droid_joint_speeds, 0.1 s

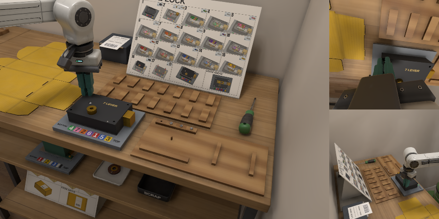R joints -86 58 103 97 -56 -83 -40, 690 175 921, 1 0 -100, 38 -92 1, 7. Torso joints 608. Base. Camera 155 -299 1368, 74 31 -60, 41 -91 4

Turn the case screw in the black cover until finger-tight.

[0.18, 0.34, 0.28, -0.04, -0.25, 0.31, 1.86, 1.00, 0.001, 0.000, 0.000, 0.00]
